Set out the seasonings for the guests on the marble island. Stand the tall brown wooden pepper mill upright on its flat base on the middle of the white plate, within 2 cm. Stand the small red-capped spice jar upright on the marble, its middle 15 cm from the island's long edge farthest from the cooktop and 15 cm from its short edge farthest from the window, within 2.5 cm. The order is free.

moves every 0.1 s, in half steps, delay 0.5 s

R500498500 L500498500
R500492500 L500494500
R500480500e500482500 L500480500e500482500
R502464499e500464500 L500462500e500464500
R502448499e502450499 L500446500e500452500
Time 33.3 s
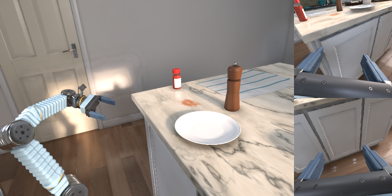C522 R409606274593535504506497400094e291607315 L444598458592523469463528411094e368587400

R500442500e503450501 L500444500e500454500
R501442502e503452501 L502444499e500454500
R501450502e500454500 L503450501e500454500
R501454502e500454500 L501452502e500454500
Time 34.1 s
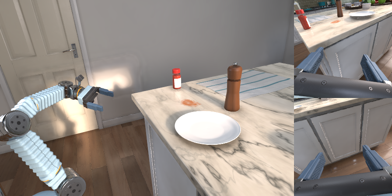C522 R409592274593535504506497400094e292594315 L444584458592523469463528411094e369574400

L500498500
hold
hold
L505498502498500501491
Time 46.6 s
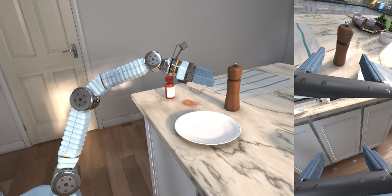C522 R409586274593535504506497400094e291587315 L555559422591530473471501404087e428571433

hold
hold
L496496500
hold
L496496502
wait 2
L519508493
L543522487498498501500
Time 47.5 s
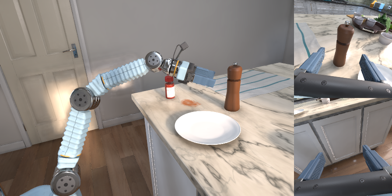C522 R409586274593535504506497400094e291587315 L555559423591530473471501404087e427571433

L569536481
L579540478499498503500
L576536477
L562526482500498500500
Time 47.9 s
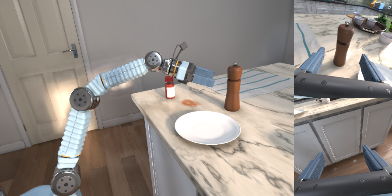C522 R409586274593535504506497400094e291587315 L555559423591530473471501404087e428571433

L543514487
L529506490
L513500495
L504498498
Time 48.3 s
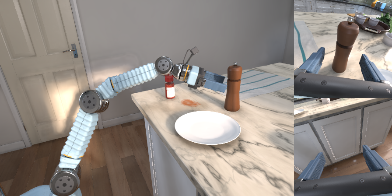C522 R409586274593535504506497400094e291587315 L568566419591532474472499404087e443578432

hold
hold
hold
L497496499500500500460
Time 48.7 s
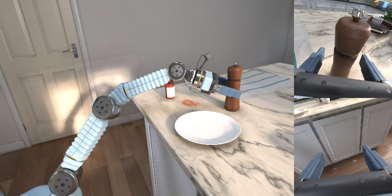C522 R410586274593535504506497400094e291587315 L577570417591532474473499404087e450583430

L497496499500500500460
L497496499500500500460
L498496501500500500460
L498494501500500500460
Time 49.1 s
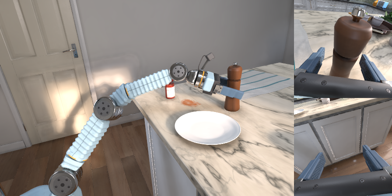C522 R410586274593535504506497400094e291587315 L577570417591531474473500404087e450583430

L496496502500500500490
L493484499502500499490
L484464495502502499490
L463446481500506500500
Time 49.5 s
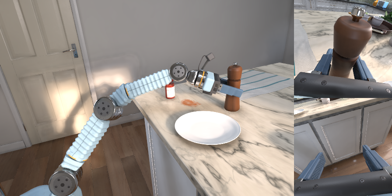C522 R410586274593535504506497400094e291587315 L577570416591532474473499404048e450583430

L435440461499510498500
L414446441499514498500
L401458425500516500500
L404476414501520502500
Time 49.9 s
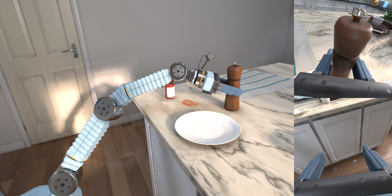C522 R410586274593535504506497400094e291587315 L576568416591532474473500404048e450582429

L409488405500520500500
L422498405500520500500
L435502412500518500500
L454506432501516502500
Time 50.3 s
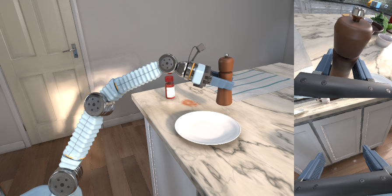C522 R409586274593535504506497400094e291587315 L562559406589531467465500406048e438574430

L468506451
L481502472500506500500
L491498487
hold
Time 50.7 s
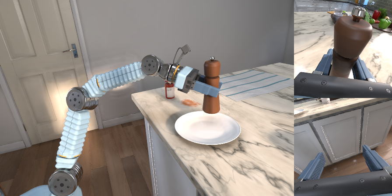C522 R409586274593535504506497400094e291587315 L547558388584531456454500411048e424568429

hold
hold
L496514502
L496530502
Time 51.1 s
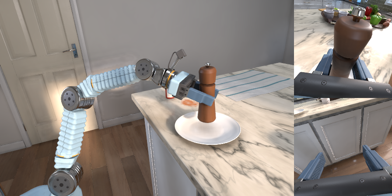C522 R409586274593535504506497400094e291587315 L543559381582531452450500414048e422567429

L496538502
L498534501
L498526501
L498516501
L498506501
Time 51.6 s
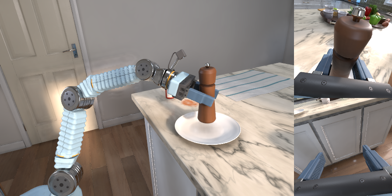C522 R409586274593535504506497400094e291587315 L543561381582531452449500414048e421567429

hold
hold
L498502501501500502539
hold
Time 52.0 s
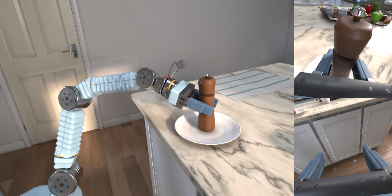C522 R409586274593535504506497400094e291587315 L543568381582531452449500414048e419567429

hold
hold
hold
hold
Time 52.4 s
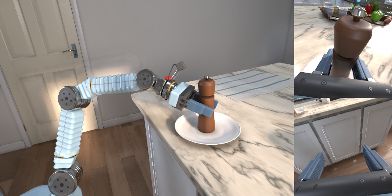C522 R409586274593535504506497400094e291587315 L543569381582531452449500414052e419567429

L496496502
L480490510
L462484522
L439478535
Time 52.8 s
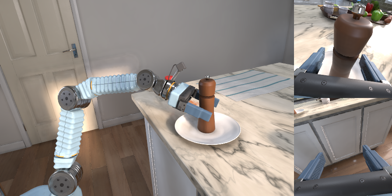C522 R409586274593535504506497400094e291587315 L543569381582532452449500414087e419567429

L424478545e418486493
L416472547e412488491
L420470545e419492492
L433472536500502500500e437498496
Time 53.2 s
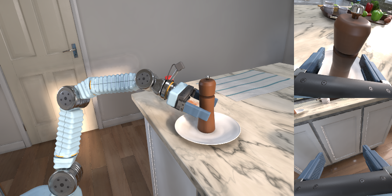C522 R410586274593535504506497400094e291587315 L541568382582532452449500414087e418566429

L446476530
L462480522
L474484515
L486490507
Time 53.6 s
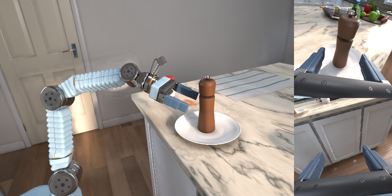C522 R409586274593535504506497400094e291587315 L526564391582531452450500414087e403564428

L495494503
hold
hold
hold
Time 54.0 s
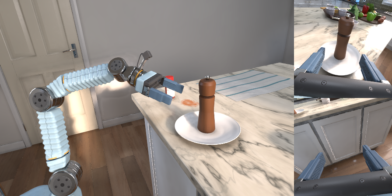C522 R409586274593535504506497400094e291587315 L516560396582531452449500414087e392564428

hold
hold
L502498499
hold
hold
